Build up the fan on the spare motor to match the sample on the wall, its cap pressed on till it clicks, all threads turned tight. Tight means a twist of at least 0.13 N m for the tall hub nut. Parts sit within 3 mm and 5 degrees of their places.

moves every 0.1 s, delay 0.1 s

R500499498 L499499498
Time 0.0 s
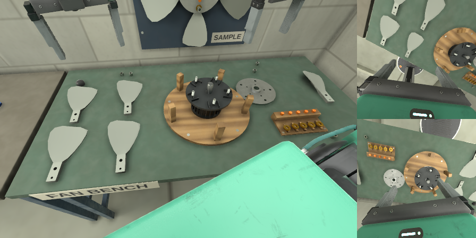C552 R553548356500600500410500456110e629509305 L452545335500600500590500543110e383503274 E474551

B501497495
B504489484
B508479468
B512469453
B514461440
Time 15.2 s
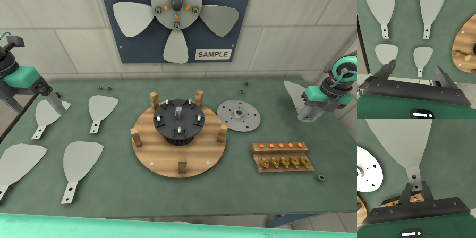C550 R608613348501600500598499482030e653550267 L402583329500600500600500494110e338547264 E503550

R446487501500506500500
R447488501500506500500
R447487501500506500500
R447486501500506500500
R447486502501506500500
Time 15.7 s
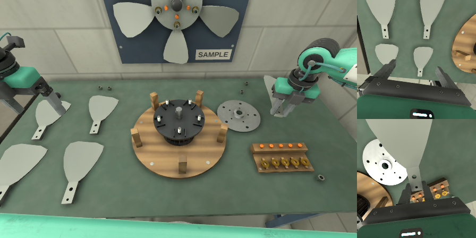C550 R580607349501600500596499471030e645547284 L402583329500600500600500494110e338547264 E503550

R448487502501506501500e474489535
R448487501500506501500
R447486501500506500500
R447486501500506500500
R447487501500506500500
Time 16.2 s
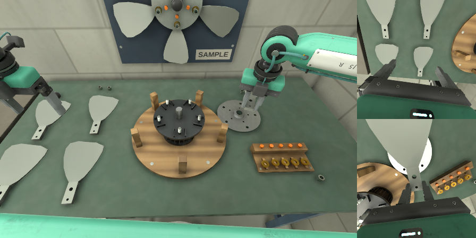C550 R552600350501600500592499461030e630541302 L402583329500600500600500494110e338547264 E503550

R447487502501506500500
R447488502501506500500e459488530
R447490501501506500500e457488528
R447493501500506500500e456491526
R447495501500507501500
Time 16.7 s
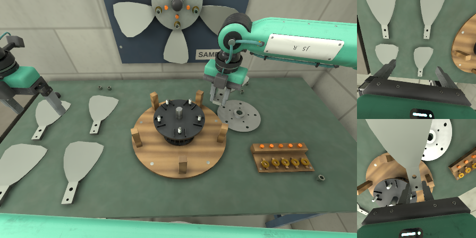C550 R525595351501600500587499451030e609536317 L403583329500600500600500494110e338547264 E503550

R447496502501507501500
R451497502501506500500 L501499499
R468502500
R489506499
R502506499
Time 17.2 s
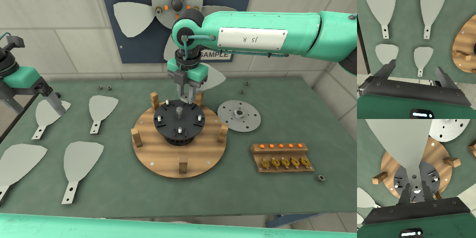C550 R502595352501600500582499443030e592535325 L403583329500600500600500494110e339547264 E503550

R503504499
hold
hold
hold
hold
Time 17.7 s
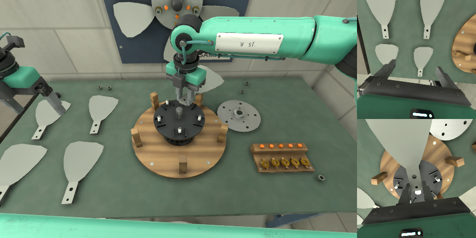C550 R502597352500600500582500443030e592536325 L403583329500600500600500494110e338547264 E503550

hold
hold
R502499499
R503499499
hold
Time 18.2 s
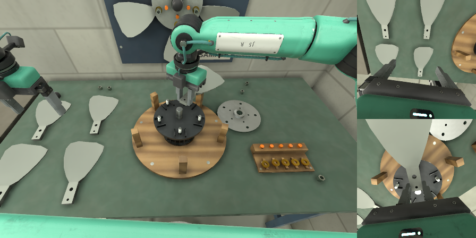C550 R502597352500600500582500443030e592536325 L403583329500600500600500494110e338547264 E503550

hold
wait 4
R503504504501501500500
R505509508
R504512507
R502513502
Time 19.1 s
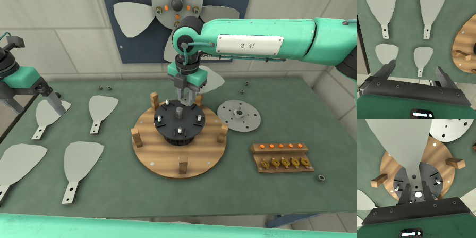C550 R504600355500600500582500442030e593538325 L403583329500600500600500494110e338547264 E503550

R501515499
R501516499
R501517499
R501516499
R501509499
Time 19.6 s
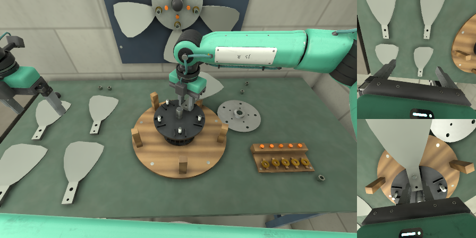C550 R504608355500600500582500442030e593543326 L403583329500600500600500494110e338547264 E503550

R501502499
hold
hold
R501501499500500500510 L506516506500498500485
R501499499 L511534513500496500471
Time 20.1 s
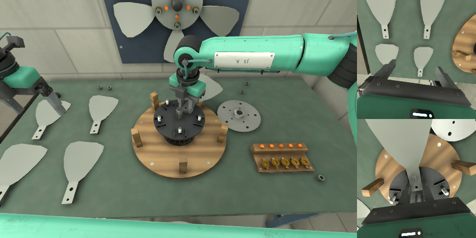C550 R504610355500600501582500442031e593543326 L403585330500600500600500495109e338547265 E503550

R501488499 L513543516500495500500
R502475499 L513542516500496500480
R510464495 L513542515501496500500
R521462490 L513542515501495500485e507501521
R535471486e530484484 L513542516501495500500
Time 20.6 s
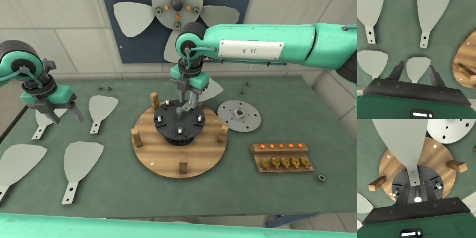C550 R508597353500600501582500442040e597537323 L410608338500600499600500503052e342549275 E503550

R545485483 L512537515501496500500
R550491481 L509524509
R550493480
R549492480 L500499500501499500500
R549492480
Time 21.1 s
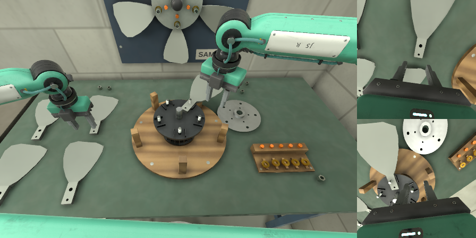C550 R531591345500600501582501442040e619535310 L413619343500600500600500507052e344549281 E503550

R550492480 L500499499
R550493481
R550493481e536503461
R549492481e534503459 L501499499
R549492481e532506457
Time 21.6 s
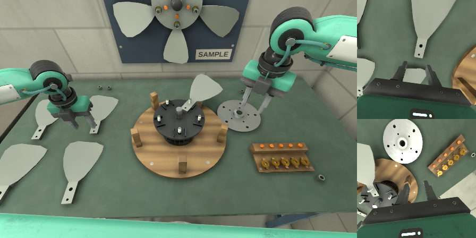C550 R557588335500600501582500442040e639537290 L413619343500600500600500507052e344550281 E503550

R549493481e530510456
R549493481e527511455
R549492481499500500500e524510454
R549492481
R545493482
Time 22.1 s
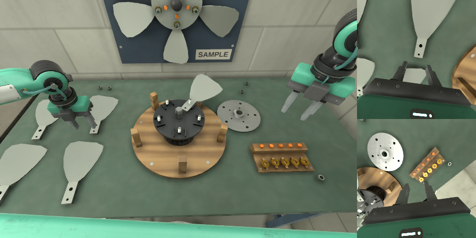C550 R583584326500600500581500442040e653542265 L413619343500600500600500507052e344550281 E503550

R528496488
R511498495
hold
hold
hold
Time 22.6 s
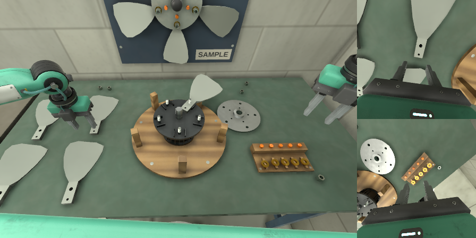C550 R590583323500600500581500442040e656544258 L413619343500600500600500507052e344550281 E503550

hold
R499499498
R498500499 L501499499
hold
L500499499
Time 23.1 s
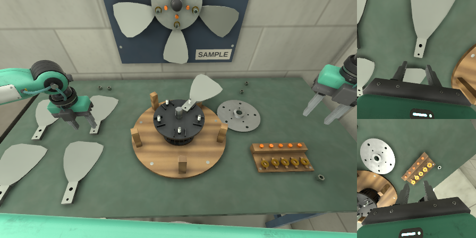C550 R589583323500600500581500442040e655544258 L413619343500600500600500507052e344550282 E503550

hold
hold
L501515508500501500500
L503530515500502500500
L503536512
R500499499 L501530504
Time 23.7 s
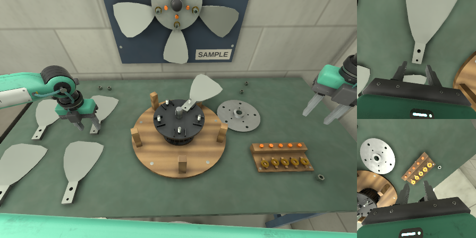C550 R589583323500600500581500442040e655544258 L414629347500600500600500506052e346552286 E503550

L499518499
L499507498
hold
hold
L500499500500500500460
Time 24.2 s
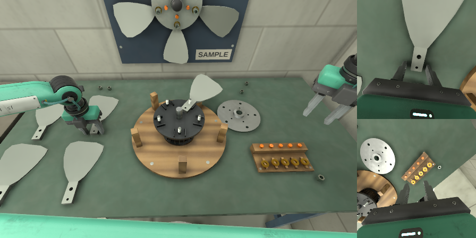C550 R589583323500600500581500442040e655544258 L414634347500600500600500506052e346554287 E503550

L500499499500500500460
L500499499500500500463
hold
hold
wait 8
L500489500
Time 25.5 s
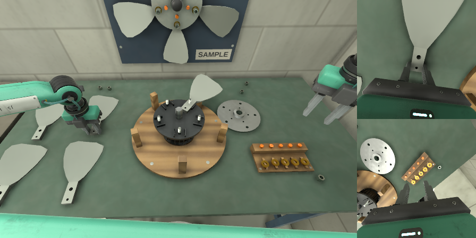C550 R589583323500600500581500442040e655544258 L414634348500600500600500506030e346554287 E503550

L501478499500499500500
L507466498501493500500
L514460497500485500500
L522465497500478500500
L526476496500473500500e510487516
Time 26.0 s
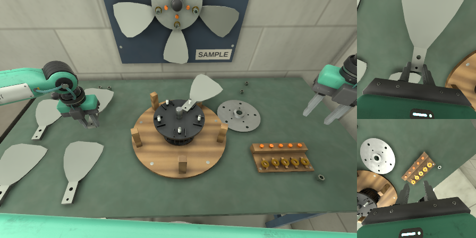C550 R589583323500600500581500442040e655544258 L419619347500600500597500525030e347550288 E503550

L528484495500471500500e511489518
L528485495500471500500
L528486495500471500500
L527486495500471500500
L527485496501471500500
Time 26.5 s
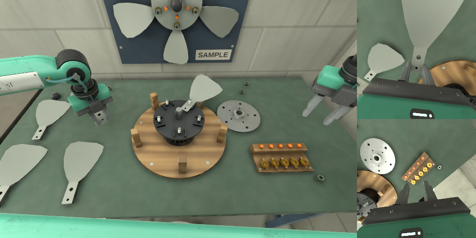C550 R589584323500600500581500442040e655545258 L433612345500600499571501570030e353546298 E503550

L527485496501471500500e515489518
L528486495500471500500e517487519
L528485495500471500500
L527485495500471500500
L527486495501471500500
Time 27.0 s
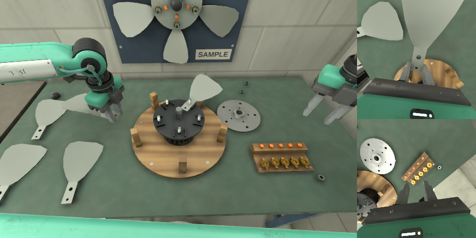C550 R589583323500600500581500442040e655544258 L447604342500600500525500597030e362540307 E503550

L527486495501471500500
L527486495500471500500e521487517
L527487496500471500500e523486517
L527489495500471500500e522487516
L527490495500471500500e522488515
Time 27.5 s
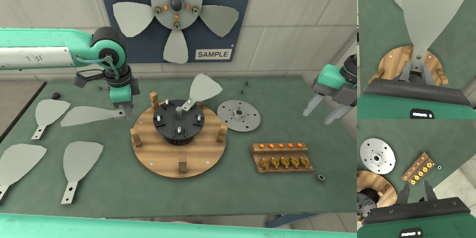C550 R589583323500600500581500442040e655544258 L462598340499600500473500596030e372533315 E503550

L526491495500471500500e522489514
L526492495500471500500e524489514
L527493495500471500500e526489514
L527494495500471500500e526489513
L526495495500471500500e526491512
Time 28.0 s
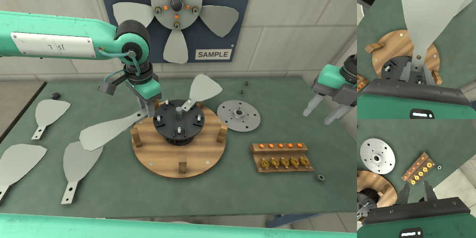C550 R589583323500600500581500442040e655544258 L476594338499600500428500570030e385527322 E503550

L527496495500470500500e526490511
L527497495500471500500e527491511
L526497495500471500500e526489509
L526496495500471500500
L526496495500471500500
